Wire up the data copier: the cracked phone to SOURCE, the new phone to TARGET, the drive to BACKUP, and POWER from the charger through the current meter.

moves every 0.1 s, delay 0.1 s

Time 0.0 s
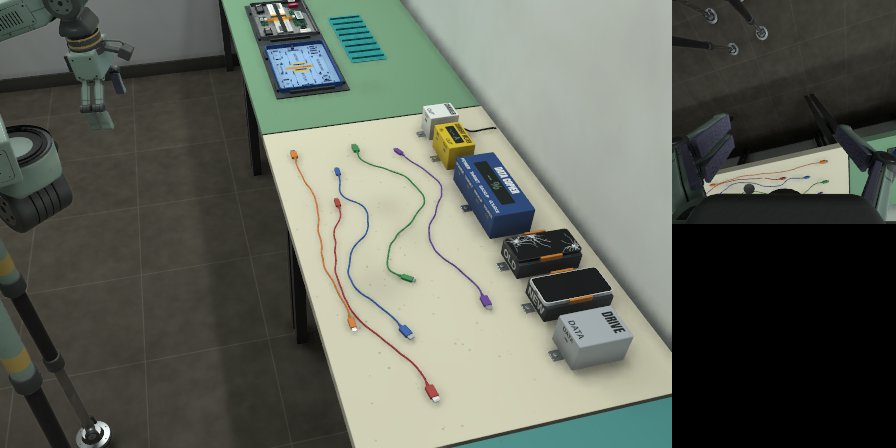C541 R385680551512599502505498600120e295656549

hold
B503499498
B512497494
B523495488
B534493482
B544490477
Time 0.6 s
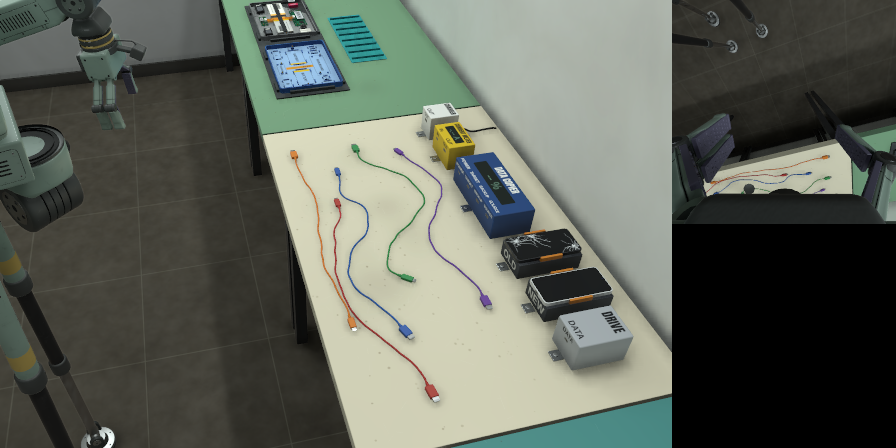C541 R397680551512599501508498600120e307656552

B552487473
B557486471
B562485468
B562485468
B561485468
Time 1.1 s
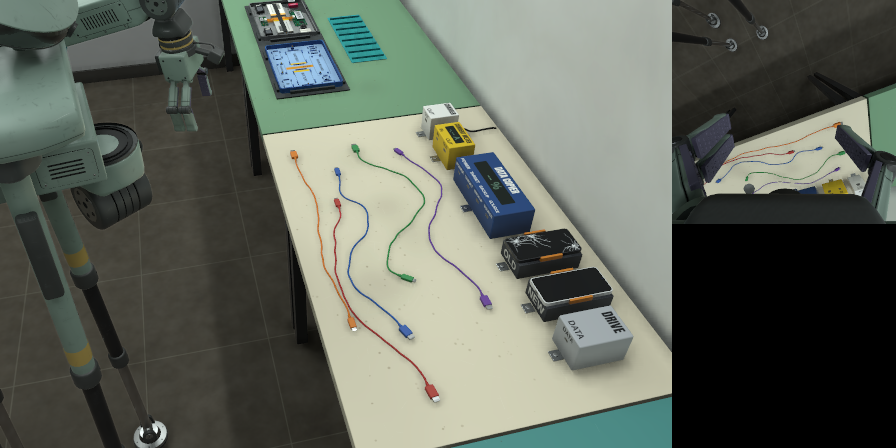C541 R438681548512599500519498598120e348656559

B558486469
B554487471
B547489475
B538491480
B528493485
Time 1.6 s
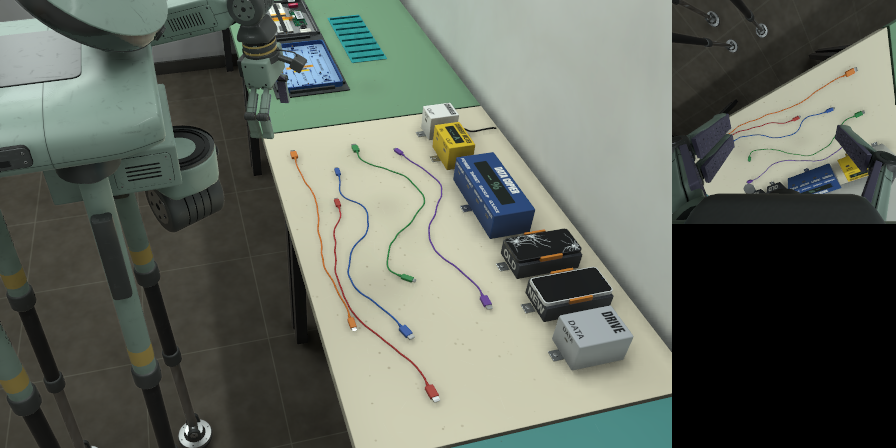C541 R473681542512599499529498596120e385656562

B517496491
hold
hold
hold
hold
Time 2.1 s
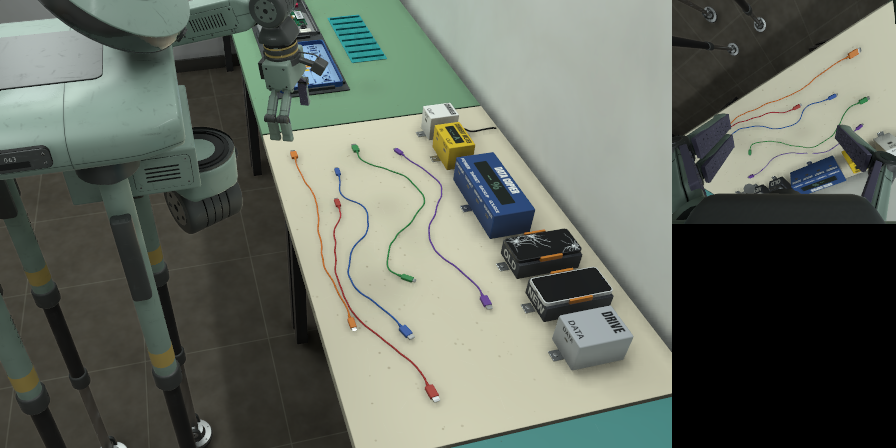C541 R478680540512599499531498595120e391656562

hold
hold
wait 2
R502501497499500499500
R505501493496501499500
R508501488494502498500e502499501
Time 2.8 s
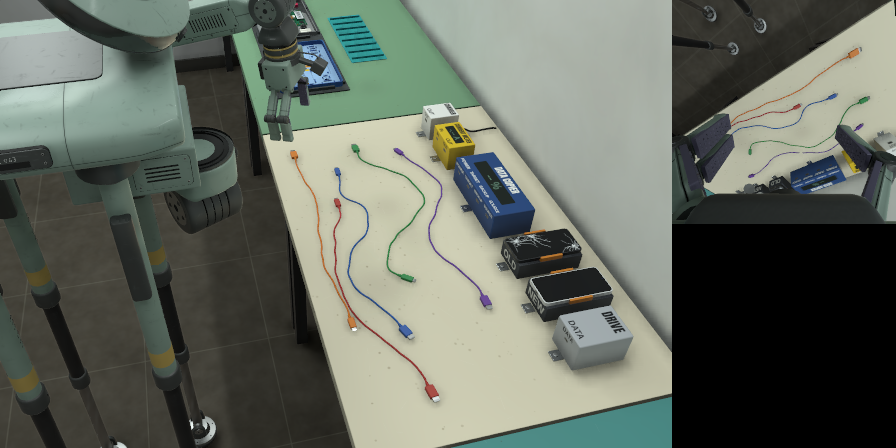C541 R479681539513599497531499595120e392656563

R511502483492502497500e501499501
R513501478489502496500e503500502
R516500474486502495500e504502504
R518498469484502494500e504502504
R520495465481501493500e505504505
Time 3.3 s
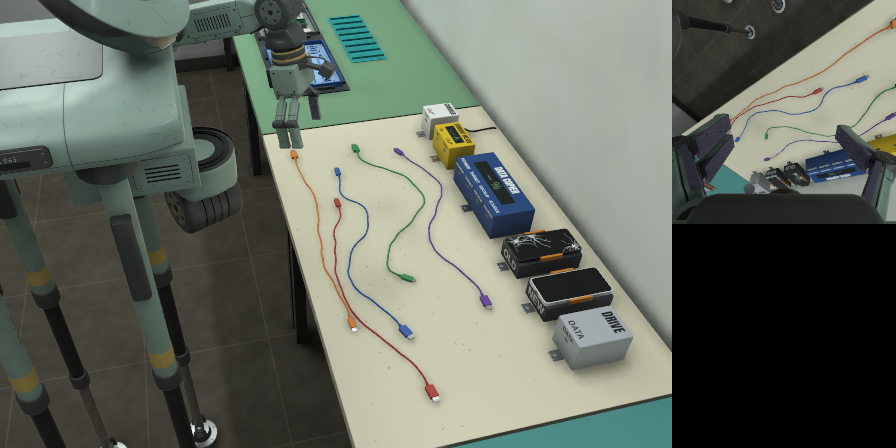C541 R486681528519595477535516592120e394656564

R521492462478500493500e506504505
R522487459476499493500e508503505
R524481459474498494500e508503506
R526475459471496494500e509504507
R527471463470494495500e509505507
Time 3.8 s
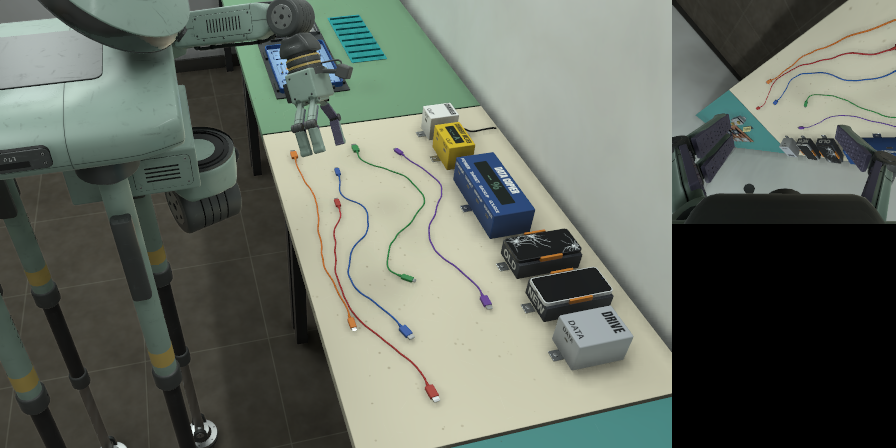C541 R498674506529574440537550579120e398657567

R529466467468491496500e509506507
R532462474466489498500e510506507
R535459483465487500500e510505507
R540459493464484503500e511506508
R544464505464481506500e511507508
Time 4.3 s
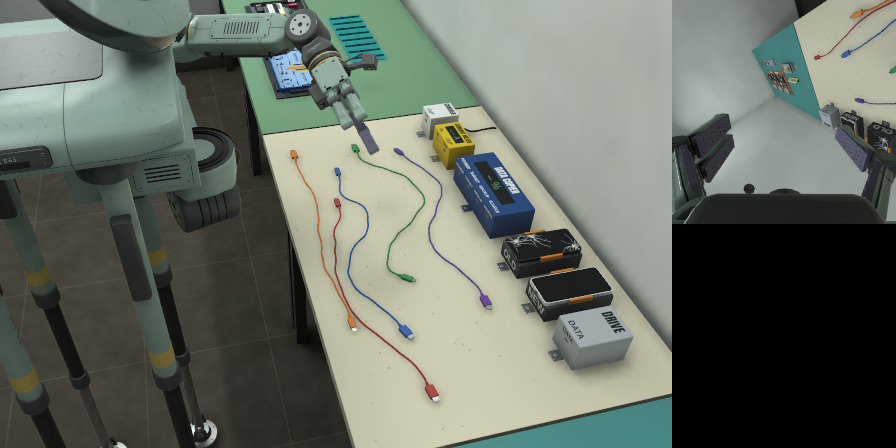C541 R516654492546527415526587542120e405658570

R548471516464478509500e511506507
R550481525465477512500e512505507
R550493530467477515500e515506508
R549503531468476519500e518507509
R544509523470478521500e523505509
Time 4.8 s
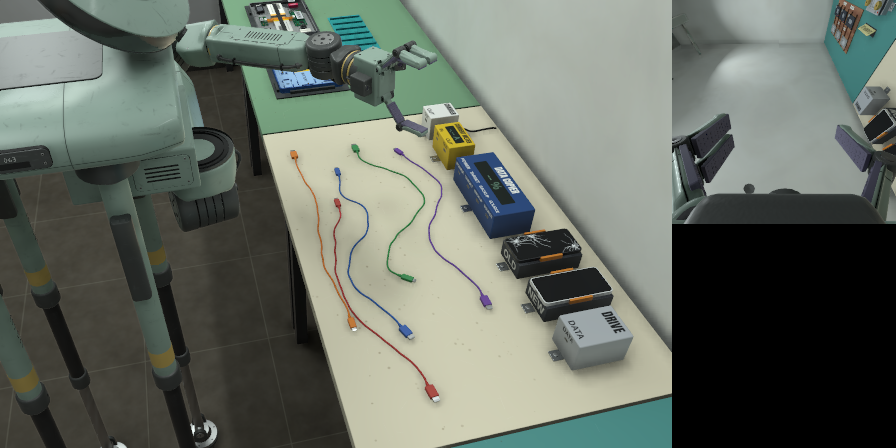C541 R542643503576492435497599485120e413660574

R537511509472482522500e530504510
R530512493475486523500e538504510
R526514485479489524500e545505509
R526519487485490524500e549506507
R529525494491489524500e553506504
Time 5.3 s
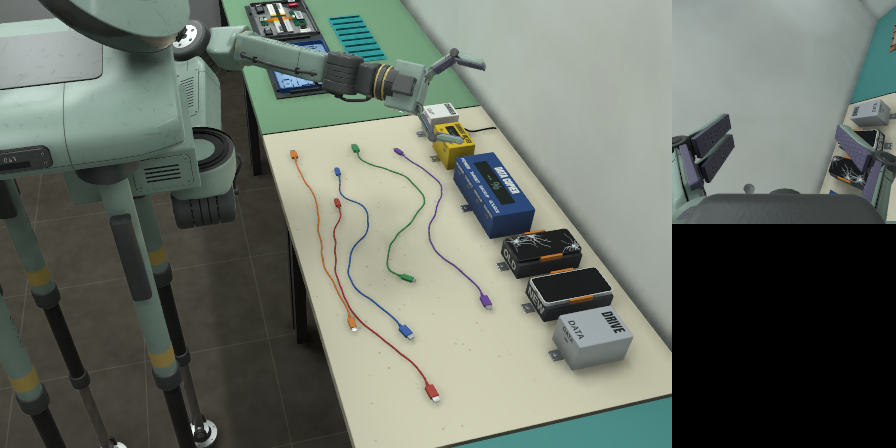C541 R561650503592506460469573439120e434662579

R532531499495489525500e556506501
R528536499499491525500e556508497
R521541494501494526500e554508493
R513543488503497528500e553506489
R506543484506500528500e552504485
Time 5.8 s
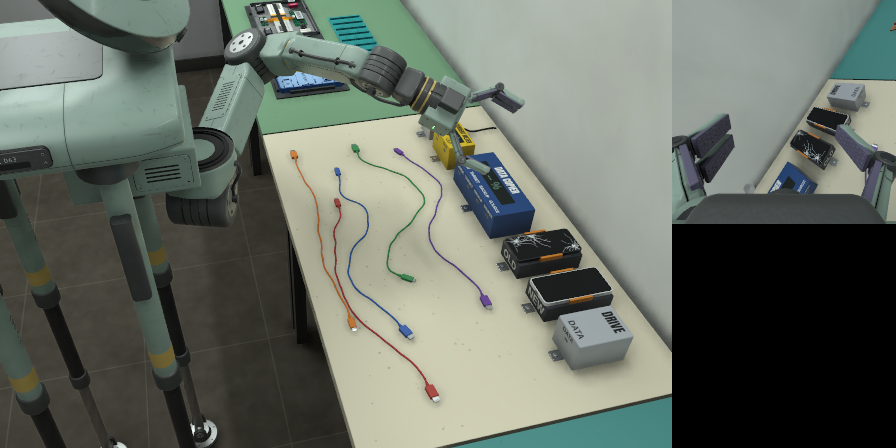C541 R575670500584548473449550430120e465667576

R500541482509503526500e547503483
R497539481511505525500e545499479
R495534481512507523500e541496477
R493529483512509521500e537498477
R491525484511510520500e534498476
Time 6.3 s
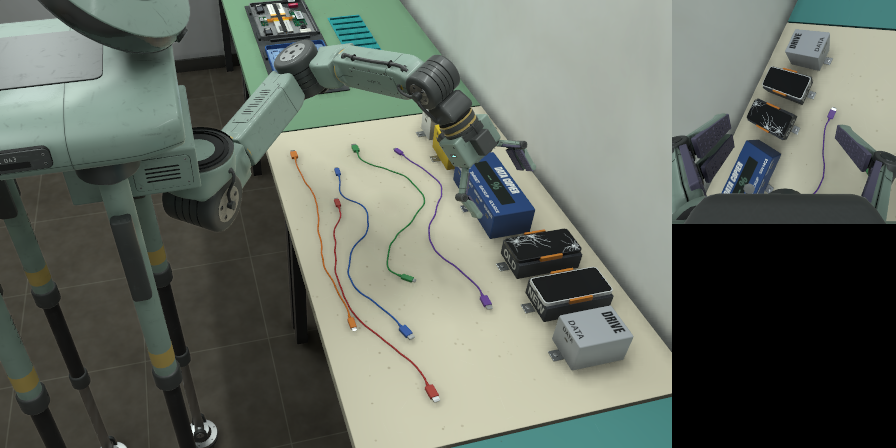C541 R574691490549585480423531444120e488667565

R490520485511509518500e530497476
R489515486510509516500e526497477
R488512487509509514500e523497478
R488509488508509513500e520498480
R490507490507508511500
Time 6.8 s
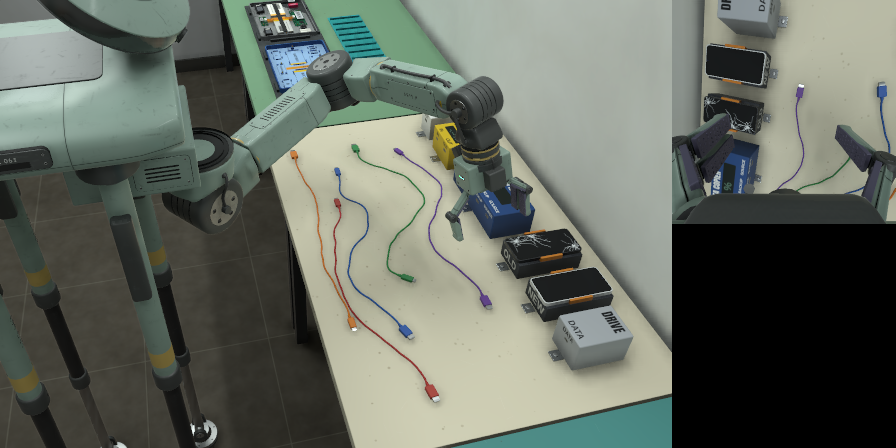C541 R568700482518598491408514464120e502666553

R491505492506507510500
R492503494505506508500
R494502495503504506500
R496501496502503505500
R498501498
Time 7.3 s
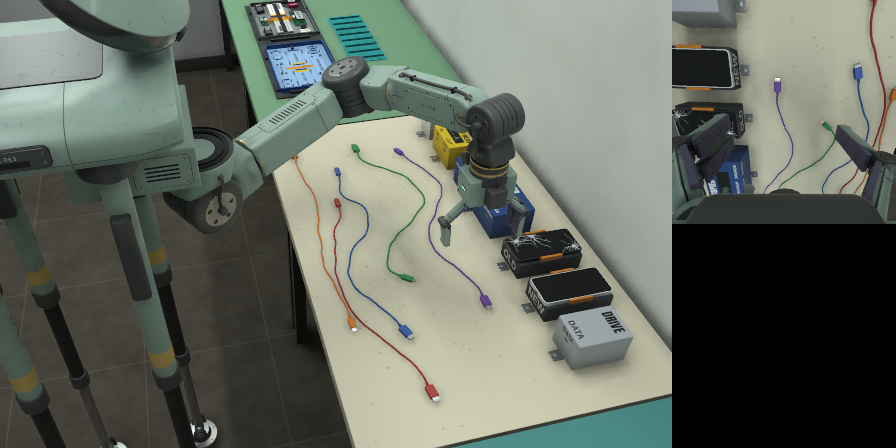C541 R563702478501600499403501475120e508665546

R499501499501501501500
hold
hold
R504506499e500499499
R508514497e500495497
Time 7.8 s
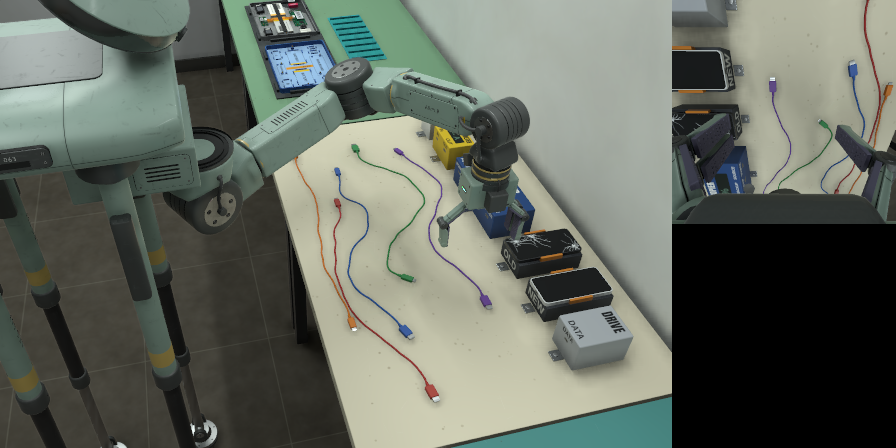C541 R563703478500600500403500477120e508664545

R512521495e503499495
R514525495500500499460e507508495
R511527495500500499460e507513497
R507526497499500500460e505513499
R504522499499500500460
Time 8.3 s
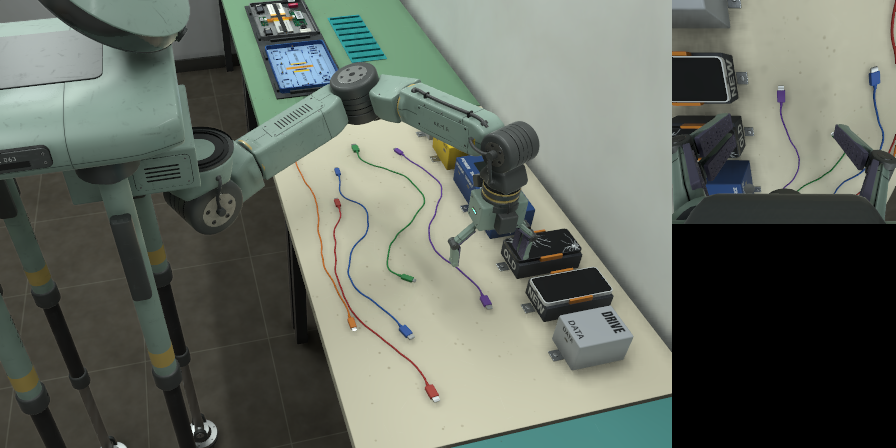C541 R569715475500600500403500477111e511668543

R502517500500500500460
R500511500500500500460
R499507500500500499460
R500503500500500499460
R500501500500500500460
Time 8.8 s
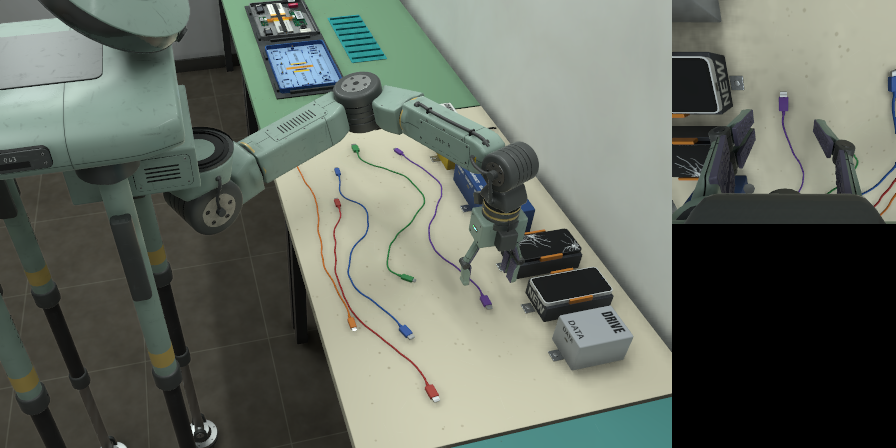C541 R570722475500600500403500477066e511671543

hold
hold
hold
hold
R500510500
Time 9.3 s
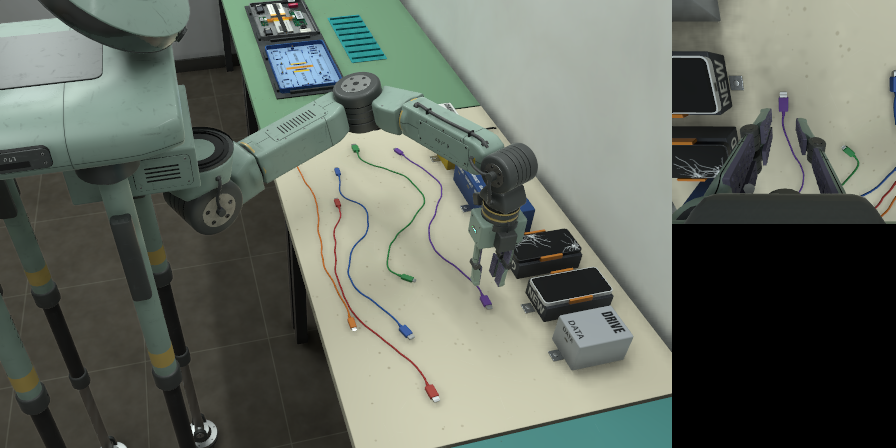C541 R570722475500600500403500477031e511671543

R501519500
R501521500e500507502
R500518500
R500514500
R500511500
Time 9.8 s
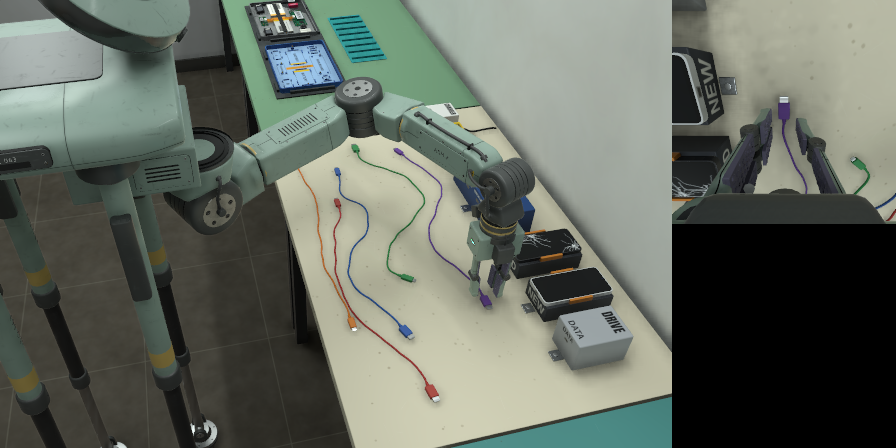C541 R570731475500600500403500477031e512676544

R500509500
R500507500
R500504500
R500504500500500500469
hold
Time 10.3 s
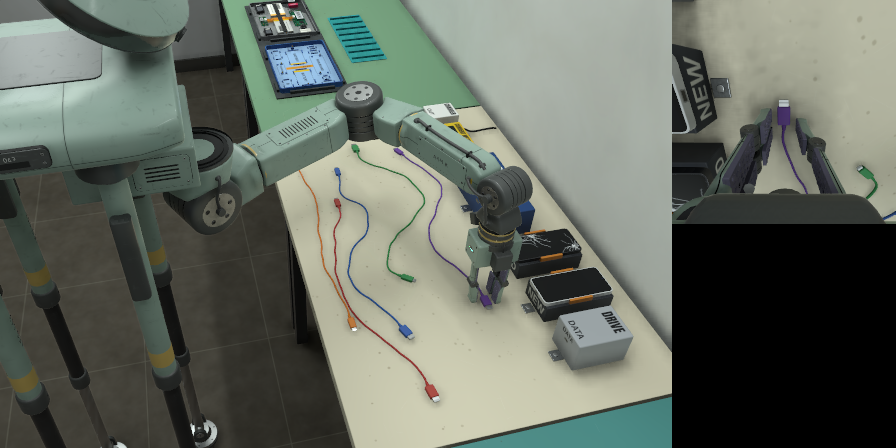C541 R570734475500600500403500477031e512677544

hold
hold
hold
hold
hold
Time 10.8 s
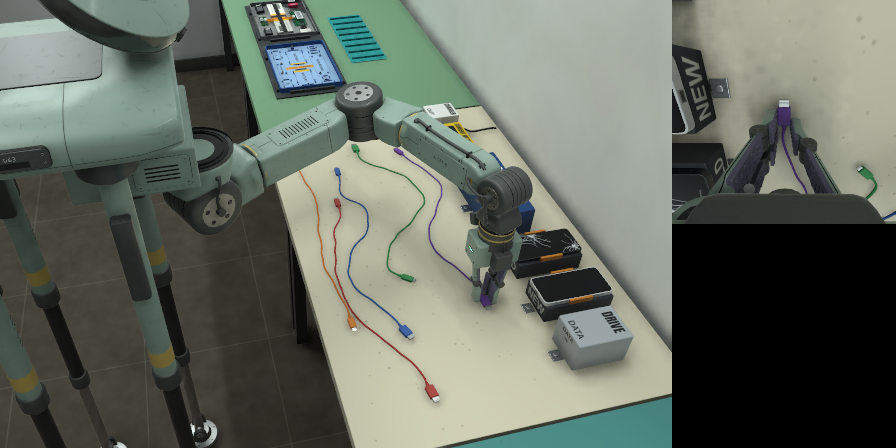C541 R570734475500600500403500477015e512677544

hold
hold
hold
hold
hold
R501494501500499499500
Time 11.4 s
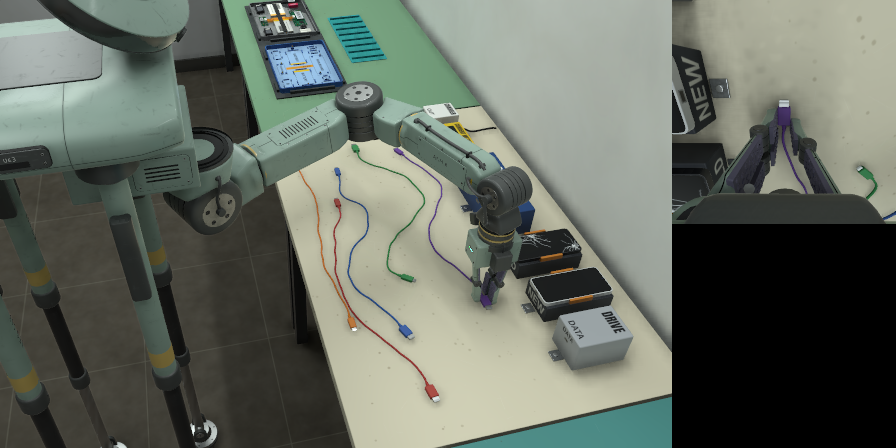C541 R570734475500600500403500477015e512677544

R500484502500496497500
R499478503499492494500
R499478504498489492500e488484511
R499479507498486491500e485485514
R497479510497485490500e483488516
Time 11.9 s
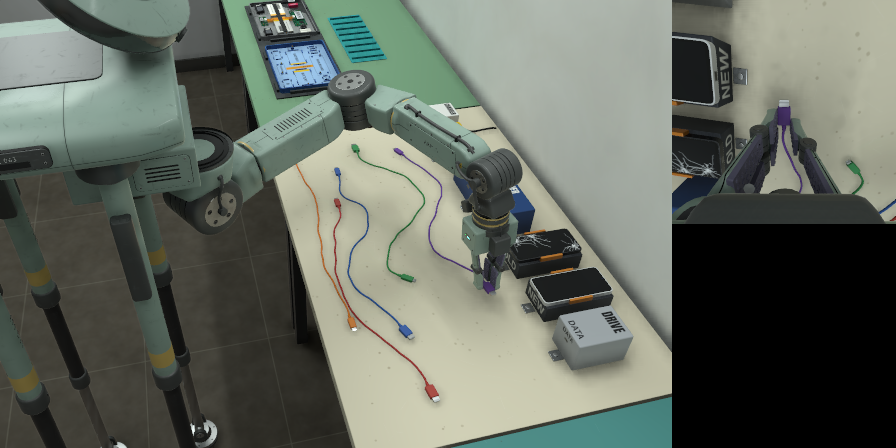C541 R569724477512599499409510461015e507671549

R495482516497485490500
R493486521497484491500
R493493524497484492500
R492497524496484493500
R491500526496483494500e473498521
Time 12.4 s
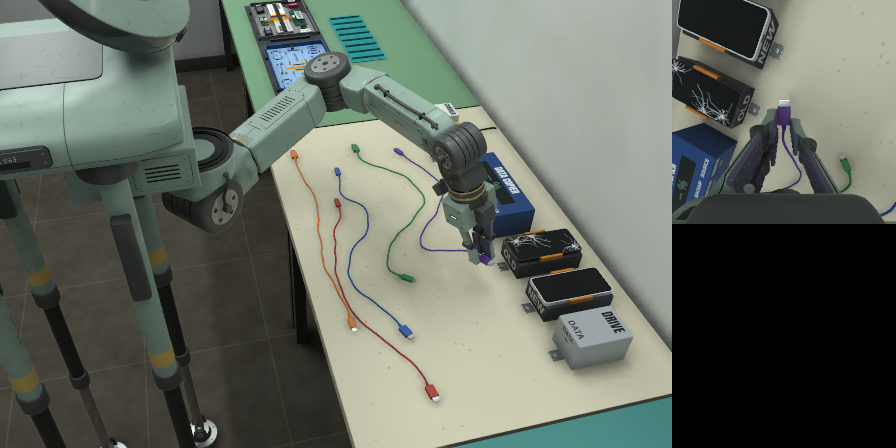C541 R566718488529596499428521434015e494669561

R491501527497483494500
R490501529497482496500
R490501529496482498500
R490501529496482499500
R490502529496482501500e479500511
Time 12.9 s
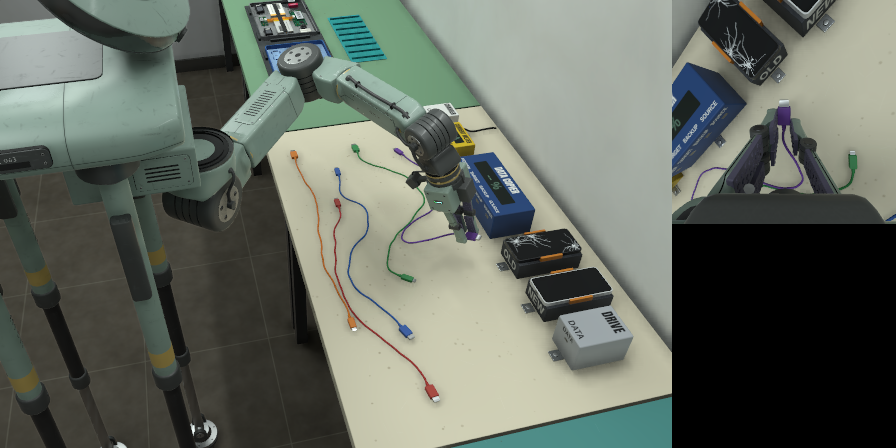C541 R561718504535593503455520413015e481670570

R490502529496482503500e481499509
R490501528496482504500e483500508
R491501527496483506500e487500506
R492502526496484507500e489500505
R494504526496483508500e493500503
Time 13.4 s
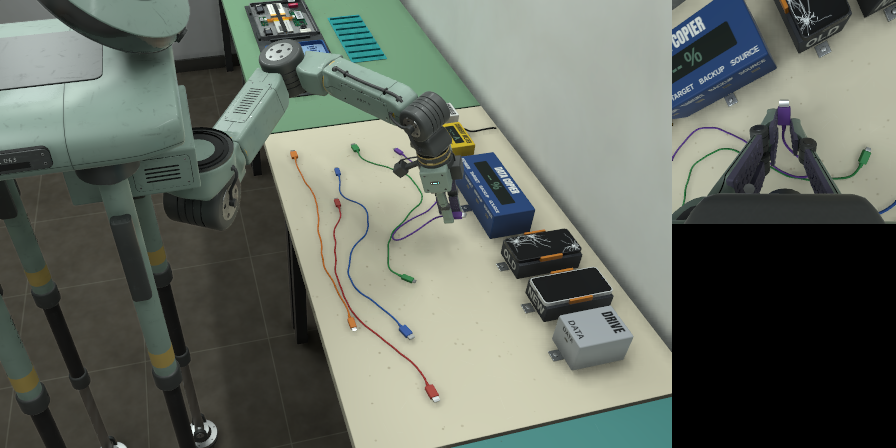C541 R556719519525597506485510402015e472670574

R498504525496484508500e498501501
R504506523496484509500e505503499
R510508519496485509500e511502496
R513508514496487509500
R514506511497488507500
